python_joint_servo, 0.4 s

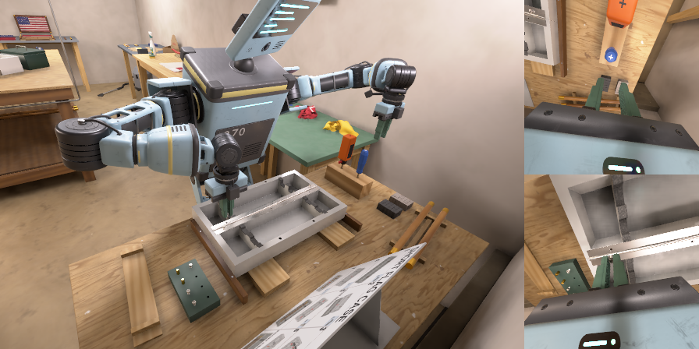R joints 118 57 -102 132 -91 83 -106, 364 -230 123, 1 0 -100, 0 100 0, 8. L joints 140 67 -103 106 105 -100 40, 437 377 273, 0 -1 -100, -1 100 -1, 28. Torso joints 458. Base. Camera 887 -519 643, -66 52 -54, 59 81 6
right.servo_j([2.056, 0.996, -1.774, 2.297, -1.583, 1.451, -1.847])
right.gripper.move(0.008)
left.servo_j([2.437, 1.173, -1.795, 1.855, 1.839, -1.747, 0.694])
left.gripper.move(0.028)
torso.move(0.458)
base.move(0.000, 0.000, 0.000)

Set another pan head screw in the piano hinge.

right.servo_j([2.027, 0.998, -1.788, 2.307, -1.622, 1.433, -1.835])
right.gripper.move(0.000)
